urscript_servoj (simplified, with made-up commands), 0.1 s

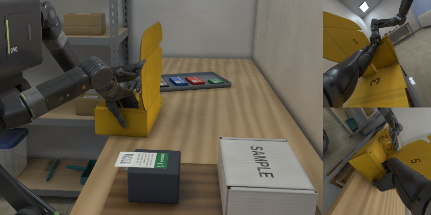R joints 49 35 -47 102 77 -69 -60, 474 -72 865, 34 10 -93, -19 98 4, 12, tips 16 34 124, 22 61 125, 4 60 125, -12 58 121, -27 57 109. L joints 13 30 0 94 102 -80 -69, 419 184 836, 9 -61 -78, -22 76 -62, 30, tips 54 -104 75, 27 -144 97, 4 -153 102, -18 -145 97, -39 -122 87. Torso joints 271. Base. Camera 890 -1153 1302, -25 91 -32, 96 27 1
right: servoj([0.8597, 0.6070, -0.8279, 1.7819, 1.3526, -1.2094, -1.0476])
right: rq_move(224)
right: set_thumb([0.016, 0.034, 0.124])
right: set_index([0.022, 0.061, 0.125])
right: set_middle([0.004, 0.060, 0.125])
right: set_ring([-0.012, 0.058, 0.121])
right: set_little([-0.027, 0.057, 0.109])
left: servoj([0.2309, 0.5176, 0.0017, 1.6340, 1.7829, -1.4004, -1.2098])
left: rq_move(176)
left: set_thumb([0.054, -0.104, 0.075])
left: set_index([0.027, -0.144, 0.097])
left: set_middle([0.004, -0.153, 0.102])
left: set_ring([-0.018, -0.145, 0.097])
left: set_little([-0.039, -0.122, 0.087])
set_torso([0.271])
set_base([0.000, 0.000, 0.0000])

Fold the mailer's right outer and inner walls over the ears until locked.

right: servoj([0.7189, 0.6702, -0.8055, 1.9514, 1.0958, -0.9780, -1.0108])
right: rq_move(227)
right: set_thumb([0.015, 0.034, 0.123])
right: set_index([0.022, 0.059, 0.125])
right: set_middle([0.004, 0.059, 0.125])
right: set_ring([-0.012, 0.057, 0.121])
left: servoj([0.2262, 0.5166, -0.0068, 1.6284, 1.7697, -1.4003, -1.2085])
left: rq_move(168)
left: set_thumb([0.060, -0.100, 0.077])
left: set_index([0.027, -0.143, 0.097])
left: set_middle([0.005, -0.153, 0.102])
left: set_little([-0.041, -0.122, 0.086])
